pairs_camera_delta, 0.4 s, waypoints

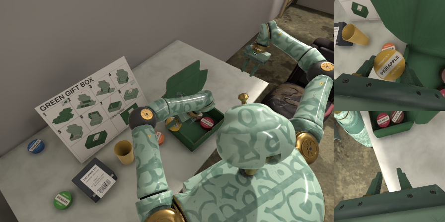R 413 -202 1026, -17 73 66, -67 -58 46, 40. L 33 59 950, -57 48 67, 62 -28 73, 72. Base. Camera 1835, -1 -62 -79

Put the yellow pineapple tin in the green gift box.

R: position x=+0 y=+0 z=+0 | L: position x=+57 y=-36 z=+87 rotation rx=+12.1 ry=+20.0 rz=-11.2 grip=-10 | base forward=+0 left=+0 turn_left=+0.0
